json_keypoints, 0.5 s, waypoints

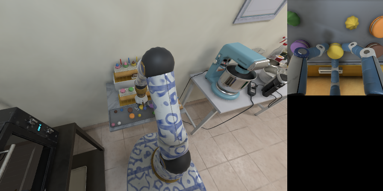R 456 35 24, -1 0 -100, 50 87 0, 33, tips 0 -24 147, 21 13 147, -22 13 147. Base. Head -14 51. Camera 14 132 723, 61 -16 -78, -25 -97 0
{"arm": {"points": [456.4, 35.6, 143.6, 442.3, 12.2, 23.7, 468.7, 58.6, 23.5], "thumb": [0.0, -23.9, 147.1], "index": [21.3, 13.0, 147.3], "middle": [-21.9, 12.5, 146.7]}, "base": [0.0, 0.0, 0.000], "head": [-0.251, 0.892]}

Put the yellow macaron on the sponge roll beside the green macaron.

{"arm": {"points": [466.8, 34.7, 172.2, 456.4, 17.7, 52.3, 475.5, 51.3, 52.1], "thumb": [0.0, -19.8, 145.3], "index": [15.8, 9.1, 144.8], "middle": [-19.3, 11.2, 145.6]}, "head": [-0.248, 0.891]}
